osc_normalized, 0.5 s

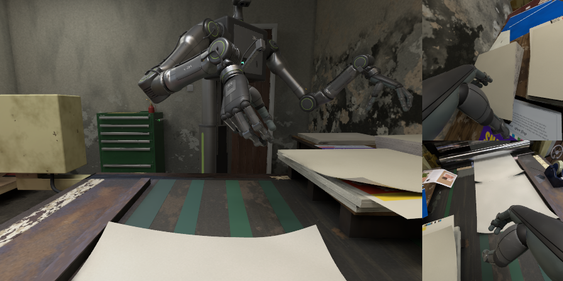R 625 -548 241, 41 48 -78, 33 -87 -37, 50, tips 18 21 148, 28 90 149, 7 90 149, -12 48 79, -26 47 71. L 729 265 295, 0 0 -100, -100 0 0, 114, tips 18 13 147, 25 -124 148, 5 -124 149, -15 -125 145, -33 -123 122. Camera 923 -1018 306, -72 67 -16, 68 73 0

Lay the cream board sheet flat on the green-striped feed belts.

[0.324, 0.079, -0.081, 0.296, -0.011, -0.510, 0.11, 0.000, 0.000, 0.000, 0.000, 0.000, 0.000, 0.000, 0.000, 0.000, 0.000, 0.000, 0.000, 0.000, 0.000, 0.000, 0.000, 0.000, 0.000, 0.000, 0.000, 0.000, -1.00, 0.000, 0.000, 0.000, 0.000, 0.000, 0.000, 0.000, 0.000, 0.000, 0.000, 0.000, 0.000, 0.000, 0.000, 0.000]
